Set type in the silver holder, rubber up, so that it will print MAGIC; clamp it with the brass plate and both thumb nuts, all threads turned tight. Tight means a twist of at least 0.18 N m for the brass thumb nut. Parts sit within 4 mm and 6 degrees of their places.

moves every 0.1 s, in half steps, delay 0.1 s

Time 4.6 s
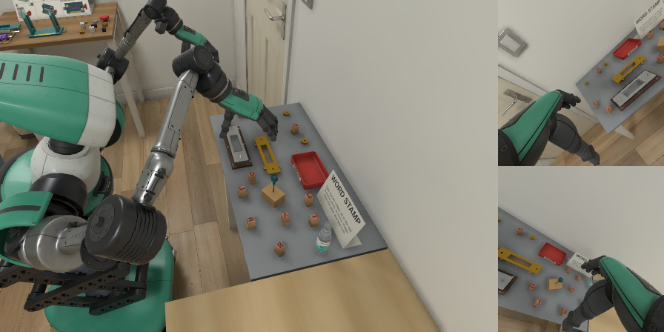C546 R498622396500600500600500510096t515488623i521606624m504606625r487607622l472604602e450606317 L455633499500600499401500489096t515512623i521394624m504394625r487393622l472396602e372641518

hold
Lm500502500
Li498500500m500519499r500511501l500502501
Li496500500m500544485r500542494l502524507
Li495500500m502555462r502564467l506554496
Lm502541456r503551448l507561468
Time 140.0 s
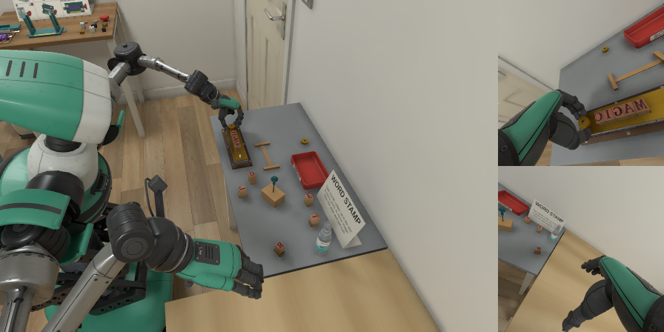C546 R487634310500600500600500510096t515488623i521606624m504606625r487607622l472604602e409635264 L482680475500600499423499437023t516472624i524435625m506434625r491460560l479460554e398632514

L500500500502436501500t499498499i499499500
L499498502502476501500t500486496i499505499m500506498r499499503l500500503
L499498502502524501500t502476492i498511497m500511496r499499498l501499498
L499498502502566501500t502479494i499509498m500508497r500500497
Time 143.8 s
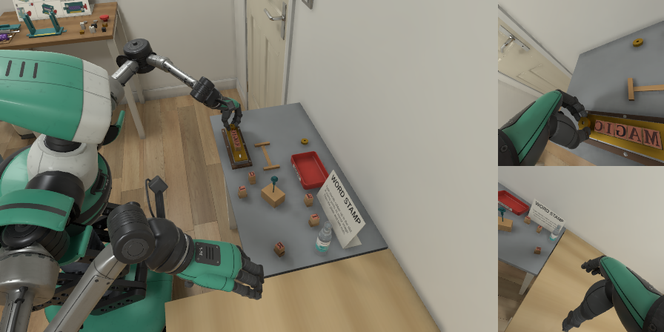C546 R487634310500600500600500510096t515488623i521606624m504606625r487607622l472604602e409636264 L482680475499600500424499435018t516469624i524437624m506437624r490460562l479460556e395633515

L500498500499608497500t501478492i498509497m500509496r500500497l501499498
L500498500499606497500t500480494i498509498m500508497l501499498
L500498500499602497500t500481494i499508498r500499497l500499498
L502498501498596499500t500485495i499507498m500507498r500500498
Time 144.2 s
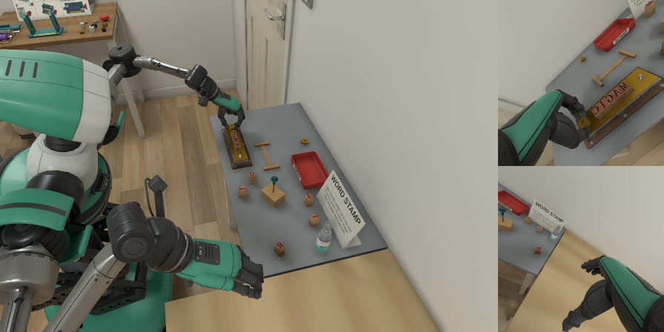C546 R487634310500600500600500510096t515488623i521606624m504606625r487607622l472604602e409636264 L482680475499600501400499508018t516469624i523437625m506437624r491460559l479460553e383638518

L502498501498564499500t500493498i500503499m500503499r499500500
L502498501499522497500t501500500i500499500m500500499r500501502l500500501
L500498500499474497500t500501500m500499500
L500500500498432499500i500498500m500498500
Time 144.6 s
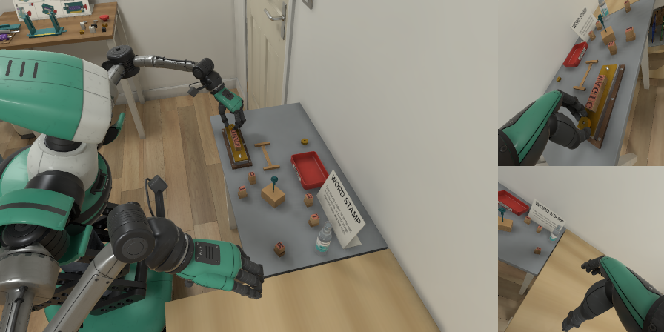C546 R487634310500600500600500510096t515488623i521606624m504606625r487607622l472604602e409636264 L482680476500600501409499541021t517472624i524436625m506436624r490460559l478459553e382638518

L500500500500408500500m500498500
L501500498500400500500e534482499
L501498498500394500500
L501498498502390501500t501500499e581464485
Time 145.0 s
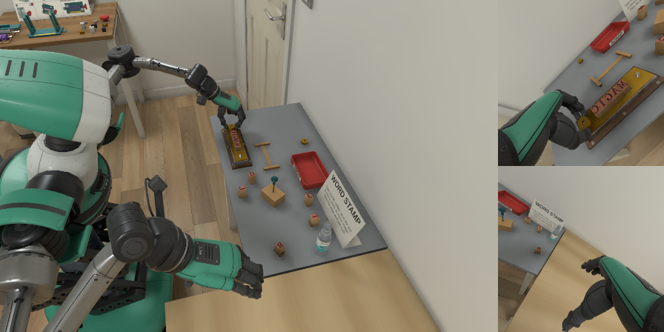C546 R487634310500600500600500510096t515488623i521606624m504606625r487607622l472604602e409635264 L482680475499600500403499476023t516472624i524435625m506434624r491460560l478459554e388636517

L500500500502392501500i500501500m500501500
L502498501503398499500t499500500i500499500m500499501r500500502l501501502
L500498500502428501500t499502501i500500501m500500501r500500506l501502506e566474474
L500498500502468501500t500489498i499504499m500504499r499500504l500501504
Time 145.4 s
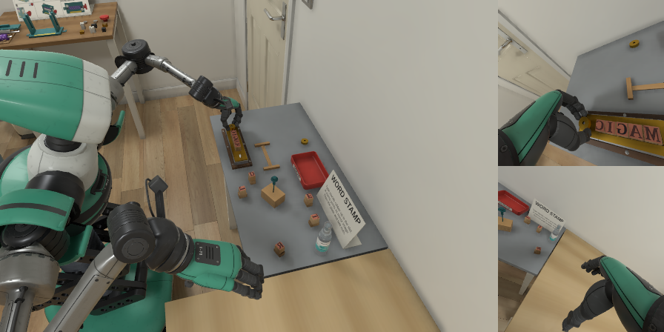C546 R487634310500600500600500510096t515488623i521606624m504606625r487607622l472604602e409636264 L483680475501600500445500416025t516473624i524434625m506434625r491460561l479460555e405630512

L500498500502516501500t502477493i498511497m499510496r499499500l500500501
L500500500501560503500t503469488i498515495m499514494r500500497l500500497
L499500502499590502500t502472489i498513496r500500497l501499497
L499500502500606500500r500500497
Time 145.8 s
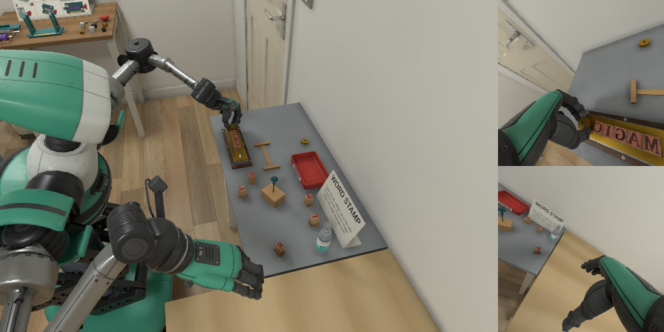C546 R487634310500600500600500510096t515488623i521606624m504606625r487607622l472604602e409636264 L483680475499600500429500430017t517469624i523438624m506437624r490460562l479461556e397632515

L499500502501610498500t500474490r500500497l501499498
L499500502501608498500t499477491i499510496m500510496l500500498
L499498502498604499500t498480493i499508497m500508497r500499497l500500498
L499498502498600499500t498482494i499507498m500507498l500500498
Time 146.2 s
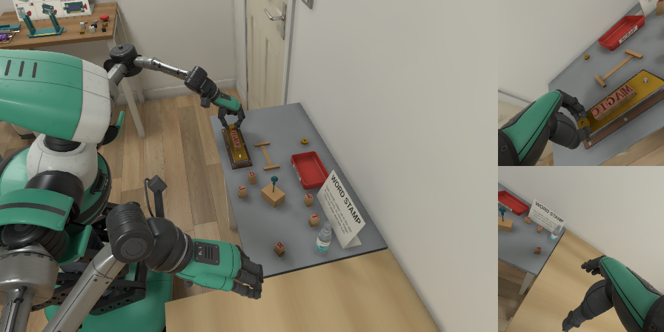C546 R487634310500600500600500510096t515488623i521606624m504606625r487607622l472604602e409636264 L482680475499600501400499501017t517469624i523438624m505437624r490460559l479460553e383638518

L501498503499578497500t499490497i499504499m500504498r500500499l500500499
L501498503499540497500t500499500i500501500m500501500r500501501l500500501
L501498503499494497500t500501500i500499500m500500499
L501500503500448500500t500501500m500499500
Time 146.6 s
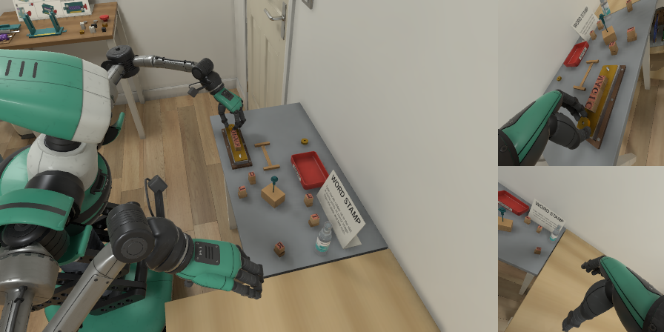C546 R487634310500600500600500510096t515488623i521606624m504606625r487607622l472604602e409636264 L482680475500600501409499543020t518471624i524437625m505436624r490460558l478460553e383638518

L499500502500418500500t500501500i500499500m500498500r500500501
L500500500500404500500e523486500
L501500498500398500500m500499500
L503498499503392499500t500500499i499500499m500501499e573468489
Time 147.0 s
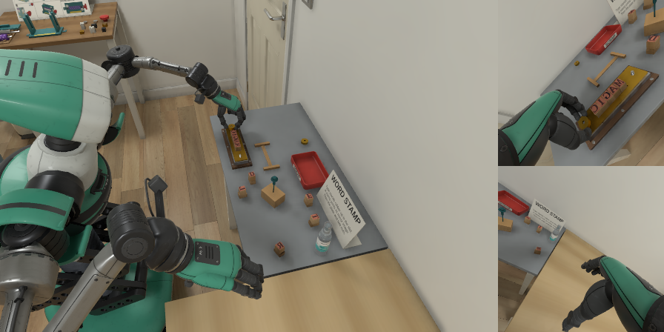C546 R487634310500600500600500510096t515488623i521606624m504606625r487607622l472604602e409635264 L482680475499600500401499483023t517473624i524435625m505434624r490460559l478460554e387636517

L500500500502390501500t500499499
L502498501502396501500m500501500
L500498500502414501500t498502501i500501501m501500502r500500507l500501506e581468468
L498500499502452501500m501501502
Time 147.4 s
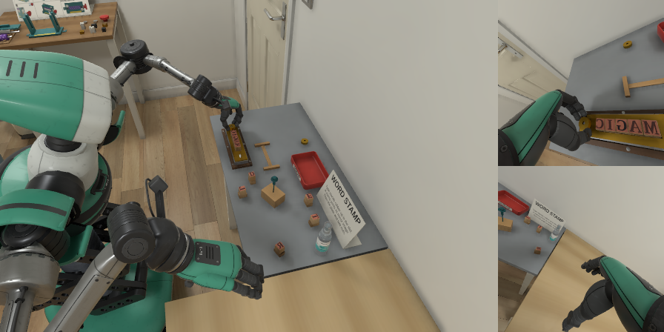C546 R487634310500600500600500510096t515488623i521606624m504606625r487607622l472604602e409636264 L483680475500600499441500420023t517473624i523435624m505435624r490460560l478460554e404630512

L498500499502496501500m501502501
L498502499501544503500t500491499i500502500m500503499r500499501
L498500499499580502500t501479494i499508497m500509496r500500498l501500498
L498498499500600500500t502470489i499513495m499513494r500500497
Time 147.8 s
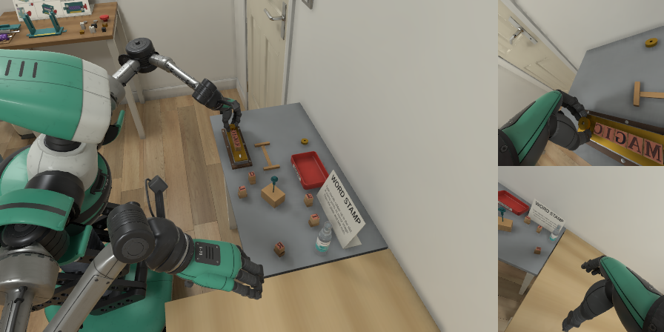C546 R487634310500600500600500510096t515488623i521606624m504606625r487607622l472604602e409636264 L483680475500600500434500425021t516472624i523437625m506437625r490460566l478461559e399632514

L498498499500610500500t501475491i499511496m499511495r500500497l501499497
L500498500500610500500t501478493i499510497r500500497l501500497
L500498500498606499500t501480493m500510496r500500497
L500496500499600497500t500482494i498508498m500509497r500500497l500500498
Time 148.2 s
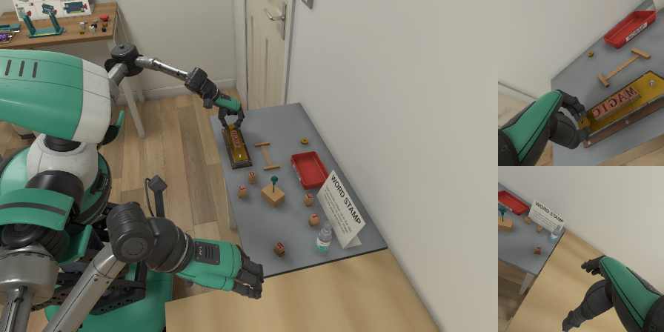C546 R487634310500600500600500510096t515488623i521606624m504606625r487607622l472604602e409636264 L482681475498600501400499494017t516470624i524438625m505438624r490460562l479460556e384637517

L500496500499590497500t500487496i499506498m500507498
L500496500497556497500t500495499i500502499m500502499r500500501l500499500
L500496500498514499500t500501500i501500500m500500499l500500501
L500498500500464500500t500501500i500499500m500499500
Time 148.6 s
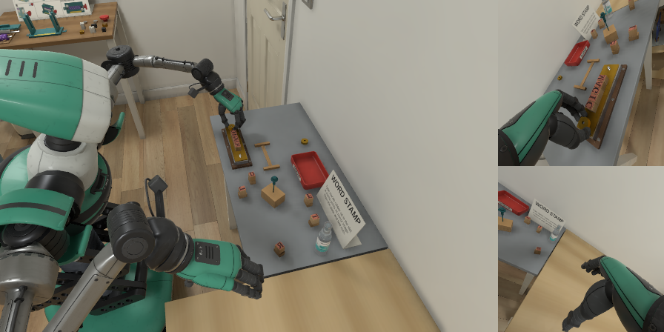C546 R487634310500600500600500510096t515488623i521606624m504606625r487607622l472604602e409636264 L482680475500600501410500544019t516471624i524437625m505437625r491460561l479460555e383638518

L500498500500426500500t500501500i500498500m500498500
L500498500498406499500t500501500
L500500500500400500500e537480496
Re500502500 L501500498500394500500
